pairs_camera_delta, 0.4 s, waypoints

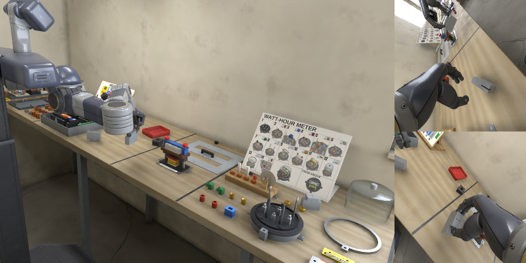R -302 -1 1370, -8 94 34, 32 -29 90, 39, tips 16 17 124, 24 71 125, 6 71 125, -11 43 56, -22 42 51. L -555 -67 1603, 9 80 60, -86 -24 45, 42, tips 15 -18 125, 24 -75 126, 7 -75 125, -10 -40 66, -21 -39 60. Base. Camera 658, 9 -94 -34

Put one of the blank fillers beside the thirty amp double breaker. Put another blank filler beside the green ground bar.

R: position x=+0 y=+0 z=+0 grip=-14 thumb thumb_x=+2 thumb_y=+22 thumb_z=-5 index index_x=-1 index_y=-10 index_z=-2 middle middle_x=+0 middle_y=-10 middle_z=-3 ring ring_x=+0 ring_y=+0 ring_z=+0 little little_x=+1 little_y=-1 little_z=+1 | L: position x=-5 y=+16 z=-3 rotation rx=+3.0 ry=+30.9 rz=+5.4 grip=+1 thumb thumb_x=+0 thumb_y=+0 thumb_z=+0 index index_x=+1 index_y=+0 index_z=+0 middle middle_x=+0 middle_y=+0 middle_z=+0 ring ring_x=+0 ring_y=+0 ring_z=+0 little little_x=+0 little_y=+0 little_z=+0 | base forward=+0 left=+0 turn_left=+0.0
